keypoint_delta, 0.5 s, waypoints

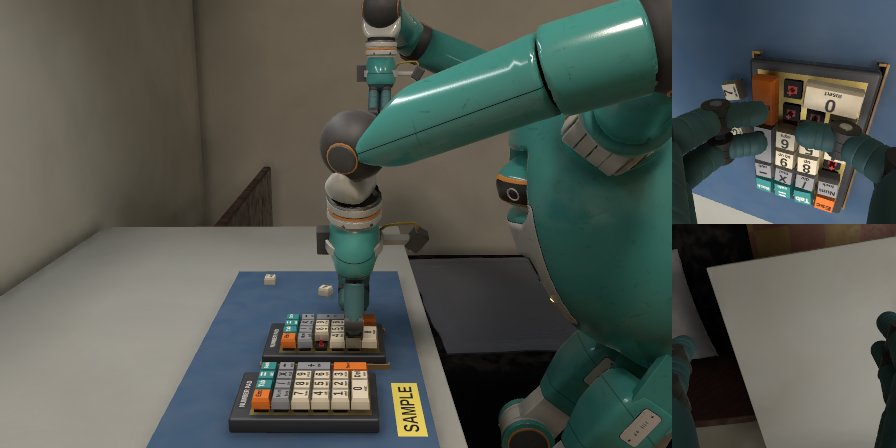R 86 129 1203, 0 100 0, -12 0 -99, 126, tips 0 -75 146, 12 74 147, -12 74 147. L 19 299 697, 0 95 32, -3 32 -95, 17, tips 0 16 127, 12 -18 131, -12 -18 130. Camera 349, 0 25 97, 100 1 0

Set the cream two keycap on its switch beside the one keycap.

R498500499501499500501499500 L491480567498505451507516464t500504503i500500500m500500500
